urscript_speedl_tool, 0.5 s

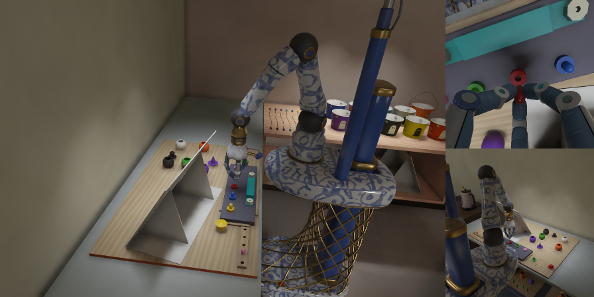R 90 688 1067, 0 100 -1, -82 0 -58, 8, tips 0 -12 146, 11 6 146, -10 6 146. Base. Camera 787, 3 47 88, 100 -6 0

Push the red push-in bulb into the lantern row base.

speedl(in_tool([-0.005, -0.002, 0.023, 0.00, 0.00, 0.00]), a=5)
rq_move(255)
set_thumb([0.000, 0.000, 0.000])
set_index([0.000, 0.000, 0.000])
set_middle([0.000, 0.000, 0.000])
set_base([0.000, 0.000, 0.000])
